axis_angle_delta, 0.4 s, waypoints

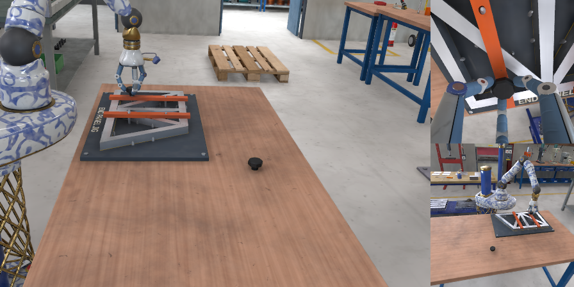R 459 -47 82, -1 0 -100, -100 6 1, 40, tips 0 -26 146, 25 16 146, -25 14 146. Base. Camera -686 -1162 604, 76 49 -42, 56 -82 6

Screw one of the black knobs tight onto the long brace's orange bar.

position: 0.0 0.0 -0.2; rotation: 0.00 0.00 1.00 14.1; gripper: 5.7; thumb: 0.0 -1.0 0.0; index: 0.9 0.4 0.0; middle: -0.7 0.5 0.0
base: 0.0 0.0 0.0
